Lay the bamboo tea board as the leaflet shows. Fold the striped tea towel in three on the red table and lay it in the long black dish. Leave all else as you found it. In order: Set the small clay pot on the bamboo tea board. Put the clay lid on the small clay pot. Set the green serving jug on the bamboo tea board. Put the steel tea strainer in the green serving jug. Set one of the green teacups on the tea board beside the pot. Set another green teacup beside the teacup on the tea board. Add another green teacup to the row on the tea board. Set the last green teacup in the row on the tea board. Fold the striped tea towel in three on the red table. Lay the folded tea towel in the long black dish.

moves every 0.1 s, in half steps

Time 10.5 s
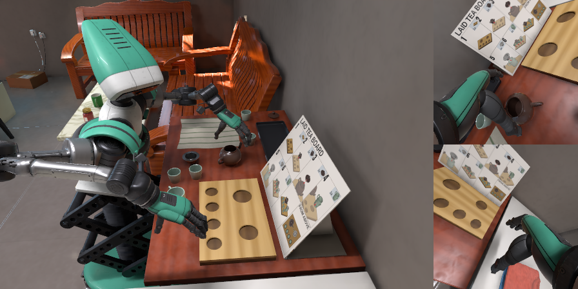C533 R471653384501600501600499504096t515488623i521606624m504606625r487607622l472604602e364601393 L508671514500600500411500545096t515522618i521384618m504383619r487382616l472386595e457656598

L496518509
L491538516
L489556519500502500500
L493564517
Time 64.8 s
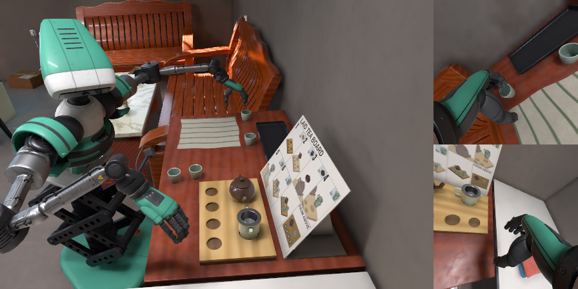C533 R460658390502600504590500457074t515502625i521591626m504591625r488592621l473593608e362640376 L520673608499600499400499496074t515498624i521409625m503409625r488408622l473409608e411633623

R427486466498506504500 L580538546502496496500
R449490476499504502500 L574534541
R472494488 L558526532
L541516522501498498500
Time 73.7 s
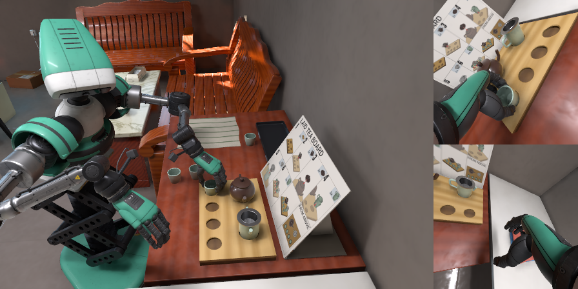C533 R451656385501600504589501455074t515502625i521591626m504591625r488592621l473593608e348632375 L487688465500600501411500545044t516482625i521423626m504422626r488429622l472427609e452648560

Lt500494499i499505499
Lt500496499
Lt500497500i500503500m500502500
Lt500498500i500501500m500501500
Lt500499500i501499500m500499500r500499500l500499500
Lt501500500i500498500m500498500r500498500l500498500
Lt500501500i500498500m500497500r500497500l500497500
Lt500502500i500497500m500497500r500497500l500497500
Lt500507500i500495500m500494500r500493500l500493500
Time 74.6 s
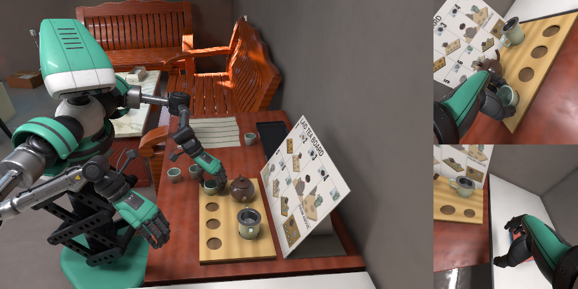C533 R451656385501600504589501455074t515502625i521591626m504591625r488592621l473593608e348632375 L487689465500600501411500545049t516484625i521421626m504419626r488426622l472425609e452648560

Li500495500m500496500r500489500l500489500
Lt500505500m500498500
Lt499502500
L500496500t499502500i500498500m500499500r500497500l501497500
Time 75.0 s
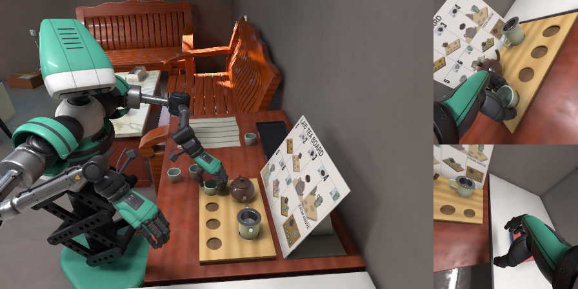C533 R451656385501600504589501455074t515502625i521591626m504591625r488592621l473593608e348632375 L487688465500600501411500545059t516490625i521416626m504416626r488416622l472414609e452648560

L499476502t499504500i500496500m500496500r500495500
L495452507t500502500i500498500m500498500r500497500l500498500e506474502
L484436526t500506500i500494500m500494500r500494500l500495498e503468523
L472436549e499472548
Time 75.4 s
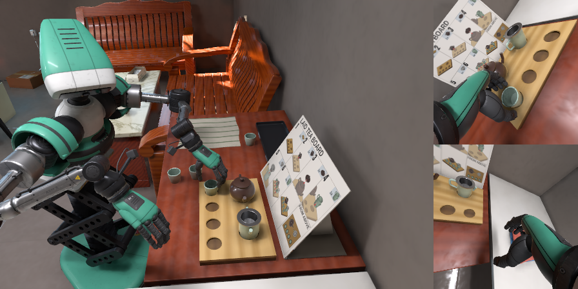C533 R451656385501600504589501455074t515502625i521591626m504591625r488592621l473593608e348632375 L486681467501600501411500545066t515494625i521412626m504413626r488411622l472410609e453644562

L460458577l500497499
L451486592
L449512593499498502500
L453526582
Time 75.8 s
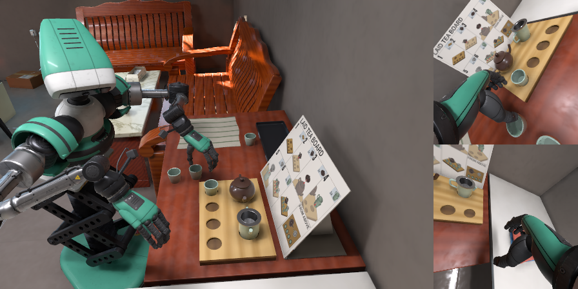C533 R451656385501600504589501455074t515502625i521591626m504591625r488592621l473593608e348632375 L477676484501600500410501544074t515498625i522408626m504409626r488408622l472407608e449643579

L464528563
L475522543
L488514523
hold
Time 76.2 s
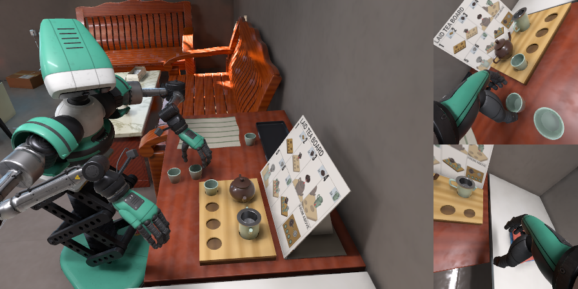C533 R451656385501600504589501455074t515502625i521591626m504591625r488592621l473593608e348632375 L471681494501600500410501544074t515498625i522408626m504409626r488408622l472407608e444645589

hold
hold
hold
L496514505
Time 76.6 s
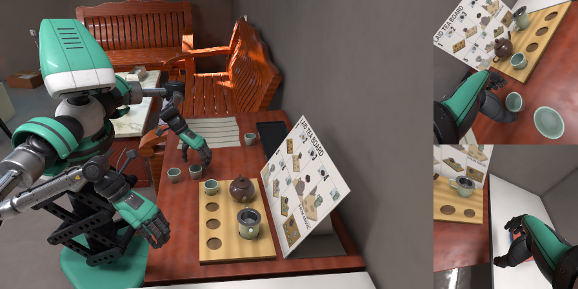C533 R451656385501600504589501455074t515502625i521591626m504591625r488592621l473593608e348632375 L471681494500600500410500544074t515498625i522408626m504409626r488408622l472407608e444645589

L492528508
L492540508499500502500e493508512
L496542505t500499500i499502500m500503500r500502500l500503501
L497538503t500497500i499504500m500505500r500504500l500505501
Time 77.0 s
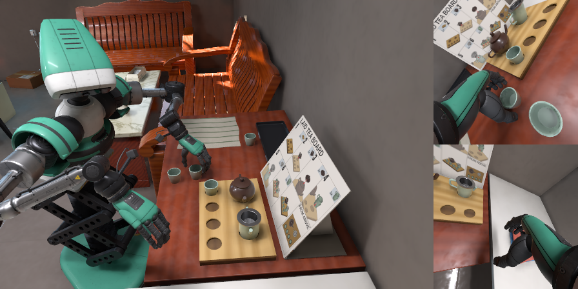C533 R451656385501600504589501455074t515502625i521591626m504591625r488592621l473593608e348632375 L470689495499600500410499544073t515497625i521409626m504410626r488409622l472409609e443647591

L497530501i500504500r500504500l500504501
L500516500t500496500i500504500m500504500r500504500l500503500
Lt500497500i500504500r500504500
Lt500497500l500501500
Lt500499500i500501500
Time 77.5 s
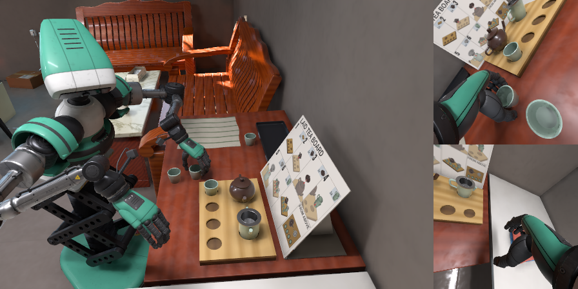C533 R451656385501600504589501455074t515502625i521591626m504591625r488592621l473593608e348632375 L470692495500600500410500544062t515493625i521415626m504415626r488415622l472413609e442649591

Li500501500m500502500r500502500l500503500
Lt500494500i500504500m500505500r500505500l500506500
Lt500490500m500505500
Li500505500m500505500r500505500l500505500
Lt500497500i500505500m500505500r500505500
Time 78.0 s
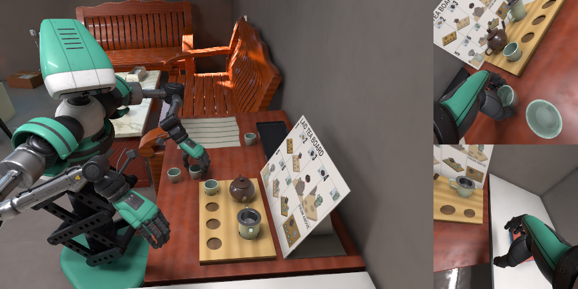C533 R451656385501600504589501455074t515502625i521591626m504591625r488592621l473593608e348632375 L470692495500600500410500544048t515484625i521420626m504421626r488421622l472420609e442649591

Lt500501500i500501500m500501500
Lt500496499i500502499m500502499r500505500l500504500
Lt501489498i500504499m500502499r500501500l500501500
L499496502t501484497i500507499m500504499r500503500l500503500
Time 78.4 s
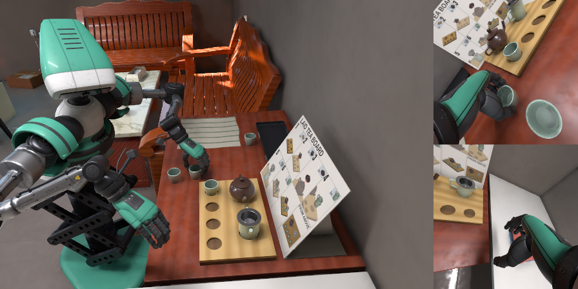C533 R451656385501600504589501455074t515502625i521591626m504591625r488592621l473593608e348632375 L470692495500600500410500544045t515482624i521422625m504422625r488425622l472423609e442649591

L500476500t501487498i500507499m500505499
L501454498t500488498i500509499m500506499r500503500l500503500
L504434486500502500500
L510426472500504500500t500488498
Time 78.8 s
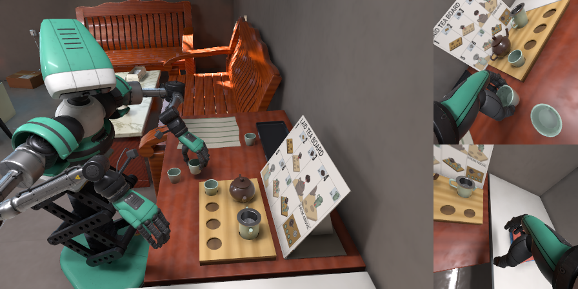C533 R451656385501600504589501455074t515502625i521591626m504591625r488592621l473593608e348632375 L471682493500600500411500545044t515481624i521422625m504423625r488428622l472426609e444646590

L519430447500506500500
L528442425500508500500t500489498i499507499e535472424
L533456410500510500500t500490499m500505499e535474410
L535464404501510498500t500491499i500506500e528478405
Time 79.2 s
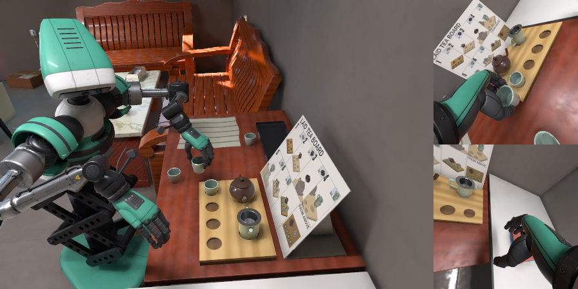C533 R451656385501600504589501455074t515502625i521591626m504591625r488592621l473593608e348632375 L476671478499600500413499550044t515482624i521423625m504423625r488428622l472426609e450641576

L534478401501510498500t500492499m501504499e522486405
L535486400498510499500i500505500e515488406
L535502400498510499500t500493499i499504499m500503499e507494407
L536514402499510497500t500495500i499503500m500502500
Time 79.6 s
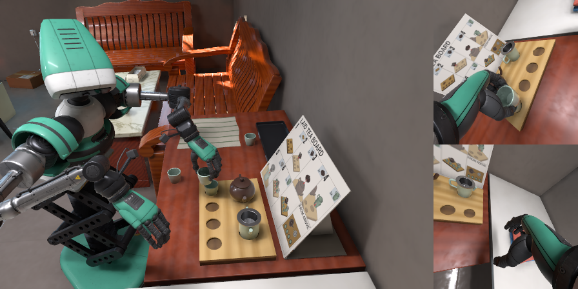C533 R451656385501600504589501455074t515502625i521591626m504591625r488592621l473593608e348632375 L484669457499600501417498556044t515482624i521423625m504423625r488428622l472426609e454638556

L531534418499508497500
L523550438499506497500i500503500
L513554464t500494499m500503499
L507544483t500496499i500502499m500502499
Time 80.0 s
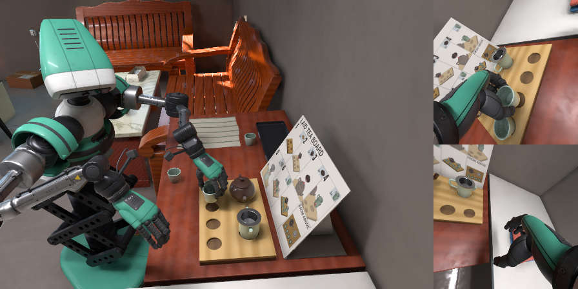C533 R451656385501600504589501455074t515502625i521591626m504591625r488592621l473593608e348632375 L488678445500600501419499559045t515483625i521422626m504423625r488428622l472426609e452641543

L503526497498500499500t500497499
L500510500
L499500502498500499500t500493499i500504500m500503500
Lt501488499i500506500m500504500
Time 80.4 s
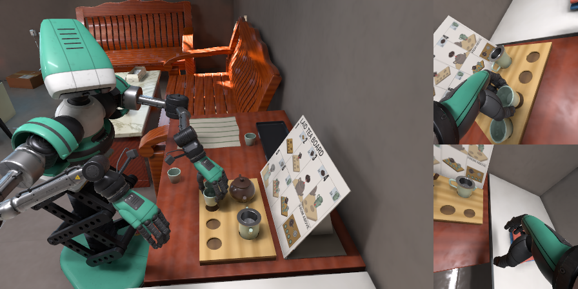C533 R451656385501600504589501455074t515502625i521591626m504591625r488592621l473593608e348632375 L488681445500600500419500559045t515483624i521423625m504423625r488428622l472426609e452643543

Lt501485498i500507499m500505499
L500500500i500508499r500501500l500501500
Lt500490498i499506499
Lt500493499i499505499m501504499
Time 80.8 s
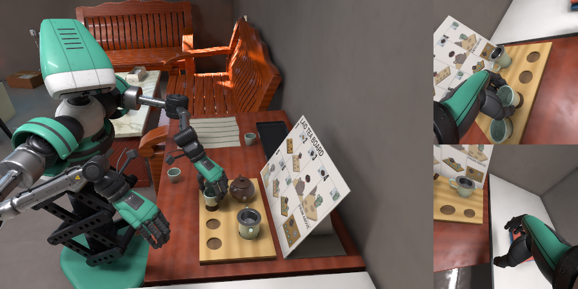C533 R451656385501600504589501455074t515502625i521591626m504591625r488592621l473593608e348632375 L488681445500600500419500559044t515482624i521423625m504423625r488429622l472427609e452643543

L500500500t500496500i499503500m501503500
L499512497501500498500i500503500
L499526497502500496500t500494500
L498530499
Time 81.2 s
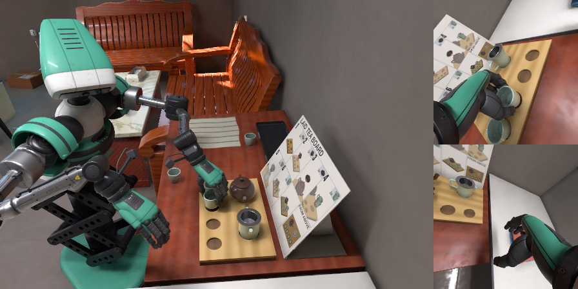C533 R451656385501600504589501455074t515502625i521591626m504591625r488592621l473593608e348632375 L488685445501600501419500559045t515483625i521423625m504423626r488429622l472427609e452644543

L500522500501500498500t500495499
L500518500t500496499i500502500m500502499
L500518500t500497499
hold
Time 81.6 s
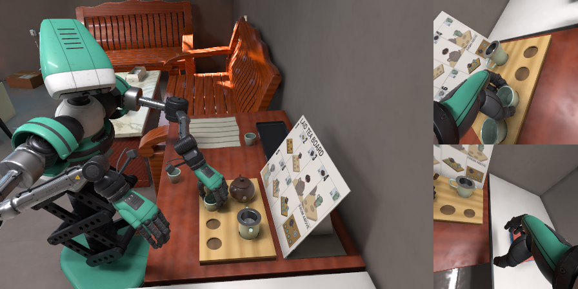C533 R451656385501600504589501455074t515502625i521591626m504591625r488592621l473593608e348632375 L488689445502600501419501559045t515483624i521423626m504423625r488429622l472427609e451646543

Lt501495500
Lt501491499i499504499m500503499
Lt501490499i499505500
L500502500t501493499i500504500m500503500
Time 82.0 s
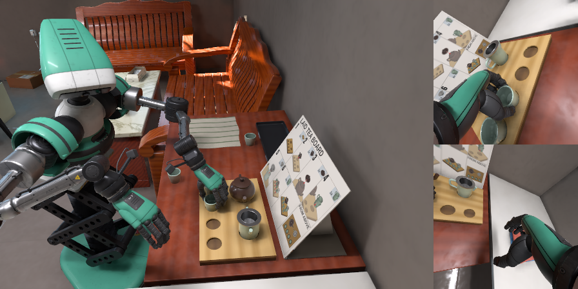C533 R451656385501600504589501455074t515502625i521591626m504591625r488592621l473593608e348632375 L488689445502600501419501559045t515483624i521423626m504423625r488429622l472427609e451646543

Lt500498500i500501500m500501500
Lt500501500i500499500m500499500r500499500l500499500
Lt500502500i500498500m500498500r500498500l500498500
Lt500502500i500498500m500498500r500497500l500497500
Lt500503500i500497500m500497500r500497500l500497500
Lt500506500i500494500m500494500r500493500l500493500
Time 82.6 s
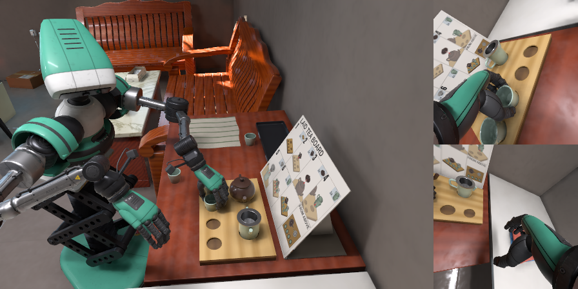C533 R451656385501600504589501455074t515502625i521591626m504591625r488592621l473593608e348632375 L488689445502600501419501559050t515485624i521420626m504421625r488426622l472424609e451646543

Li500496500m500495500r500489500l501492500
Ll501494500
Lt500501500l501496500
L499494502t500502500i500498500m500498500r500497500l500495500e502490501
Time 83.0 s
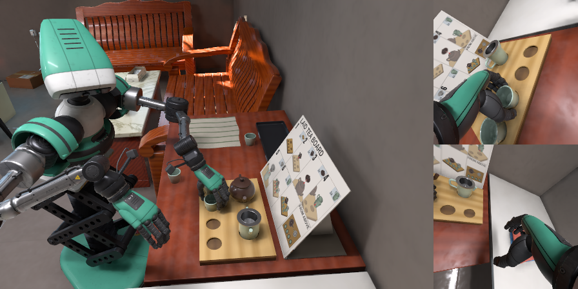C533 R451656385501600504589501455074t515502625i521591626m504591625r488592621l473593608e348632375 L488689445502600501419501559059t515490624i521417626m504416625r488416622l473416609e451646543

L499476502t500504500i500495500m500495500r500495500
L501452503t500504500
L504432511500496500500
L510422526500490500500t500503500i500498500m500498500r500498500l500498500
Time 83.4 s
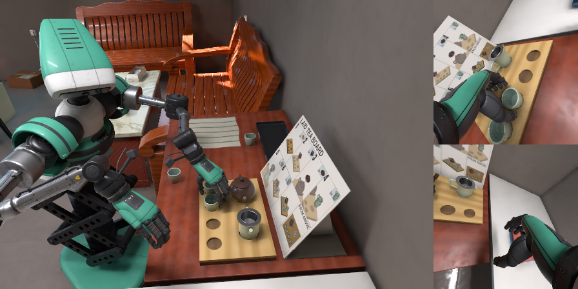C533 R451656385501600504589501455074t515502625i521591626m504591625r488592621l473593608e348632375 L489680446502600501419501558067t515494624i521412626m504412625r488411622l473412609e452642543

L522434555500480500500t500504500i500497500m500497500r500497500l500497499
L533452580500472500500l500496499e508476552
L541466596500466500500l500497499e507480560
L543472602499464502500e504484561
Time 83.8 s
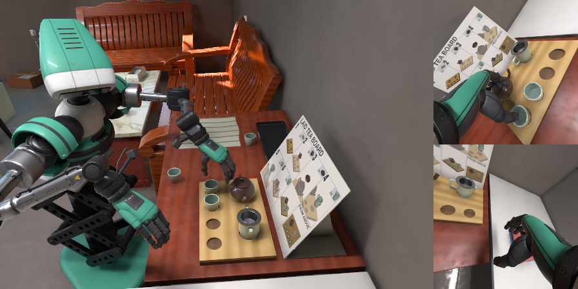C533 R451656385501600504589501455074t515502625i521591626m504591625r488592621l473593608e348632375 L495669460502600501410501543074t515498624i521409626m504409625r488408622l472407608e454637553

L543476602499462502500
L545480602502462501500
L545486602502462501500
L544492604500462500500
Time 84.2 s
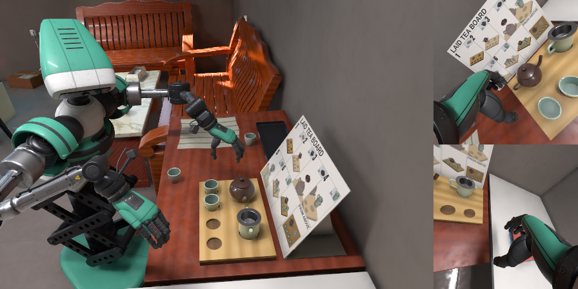C533 R451656385501600504589501455074t515502625i521591626m504591625r488592621l473593608e348632375 L504665481501600501401501517074t515498624i521409626m504409625r488408622l473407608e453636565

L542498603500462500500e490496552
L542502603502462501500e490494548
L542508603502462501500e489498545
L544514604500462500500e488504543
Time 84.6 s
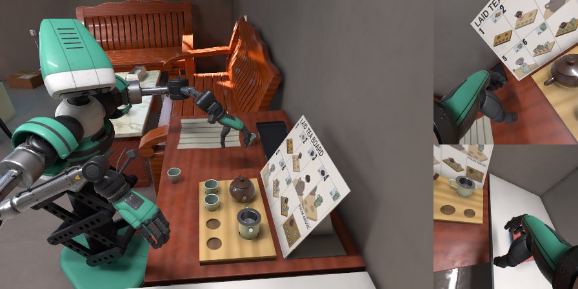C533 R451656385501600504589501455074t515502625i521591626m504591625r488592621l473593608e348632375 L513666503500600501401500490074t515498624i521409626m504409625r488408622l473407608e451636575

L545516602500462500500e488504538
L543520602500462500500e488504534
L541526601500464500500
L541526601500464500500
